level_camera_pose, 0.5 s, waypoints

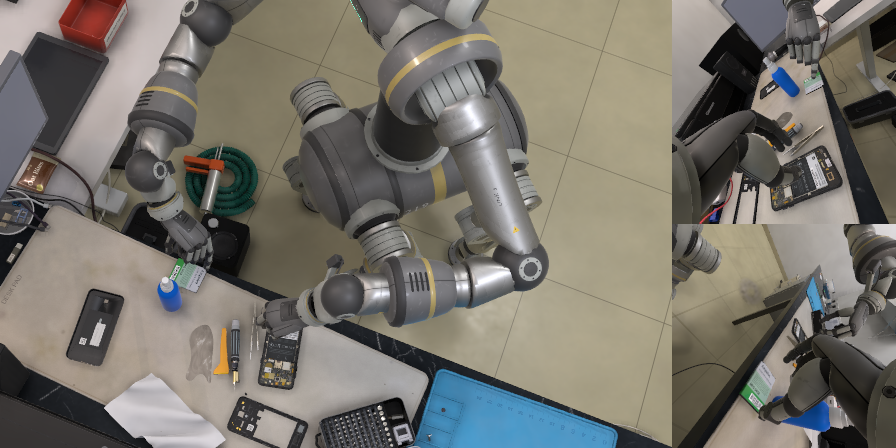R -173 1747 650, -16 91 -39, 92 0 -39, 44, tips 13 1 105, 13 78 106, 5 37 62, -8 34 55, -18 33 50. L 4 1716 520, 0 100 0, 100 0 3, 28, tips 13 -19 105, 20 -59 106, 5 -59 105, -9 -34 56, -18 -32 50. Camera 1802, 5 92 38, 100 -6 0
R457937413484591461592500461044t500500500i500500500m500500500r500500500l500500500 L501929380500600500600500503028t500500500i500500500m500500500r500500500l500500500

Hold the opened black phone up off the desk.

R456939412484591461592500461048t500497499i500503499m500500501r501500500l499500500 L501935380500600500600500504025t500498500i500501500m500501500l500499499
